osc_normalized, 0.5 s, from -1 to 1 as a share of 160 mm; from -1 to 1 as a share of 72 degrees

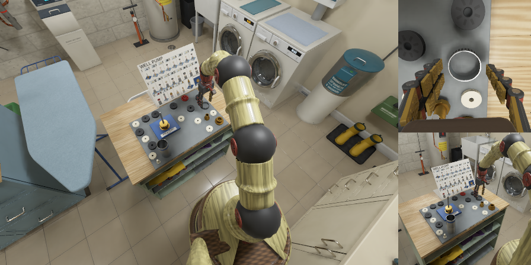R 762 -2 864, 0 -1 -100, 41 -91 1, 72. Camera 46 179 1732, 48 -9 -87, -19 -98 0

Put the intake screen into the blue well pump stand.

[0.004, -0.002, -0.087, 0.000, 0.000, 0.000, -0.09]
